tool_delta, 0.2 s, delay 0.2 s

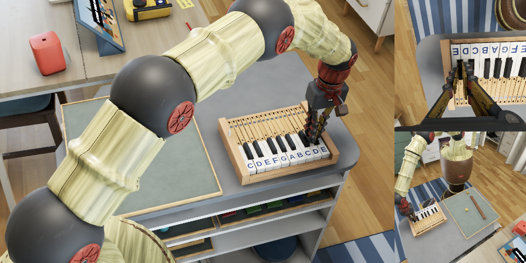R 329 969 857, -1 100 0, -96 -1 -27, 10. Base. Camera 1754, 0 75 66, 100 -1 0

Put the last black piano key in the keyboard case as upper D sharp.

R501500500500500500515 B500500500
